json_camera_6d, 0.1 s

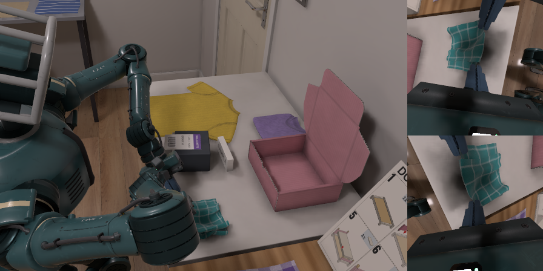R -41 240 981, 40 58 71, 87 -47 -11, 2. L -69 174 1062, 48 85 20, -88 47 10, 2. Base. Camera 830, 3 -79 -61
{"right": {"position": [-0.041, 0.240, 0.981], "rotation": [-0.272, -0.660, 0.701, 0.874, -0.474, -0.107], "gripper": 0.002}, "left": {"position": [-0.069, 0.174, 1.062], "rotation": [0.010, 0.222, -0.975, -0.877, 0.471, 0.098], "gripper": 0.002}, "base": [0.000, 0.000, 0.000]}

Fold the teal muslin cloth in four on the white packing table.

{"right": {"position": [-0.046, 0.245, 0.983], "rotation": [-0.271, -0.660, 0.701, 0.874, -0.473, -0.107], "gripper": 0.000}, "left": {"position": [-0.074, 0.178, 1.065], "rotation": [0.010, 0.223, -0.975, -0.877, 0.470, 0.098], "gripper": 0.000}, "base": [0.000, 0.000, 0.000]}
